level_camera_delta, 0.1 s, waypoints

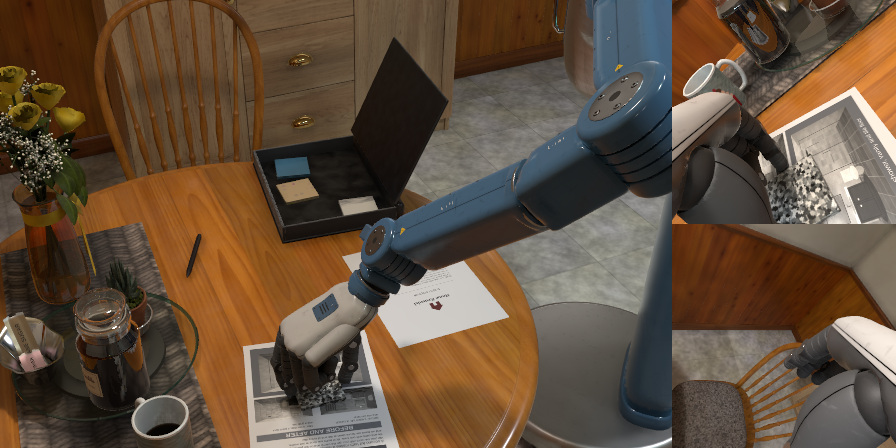R -196 521 1805, 0 100 0, -92 0 39, 136, tips 21 -15 175, 30 148 177, 6 149 178, -18 150 173, -40 147 146. L -54 995 968, 0 100 0, 96 0 29, 44, tips 21 -21 176, 21 -111 178, 9 -62 106, -14 -58 91, -30 -55 84. Camera 1022, -1 58 82, 100 2 0

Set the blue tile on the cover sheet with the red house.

R500500500500500500500 L500499500500499500499t500500500i500501500m500500500r500501502l500500499
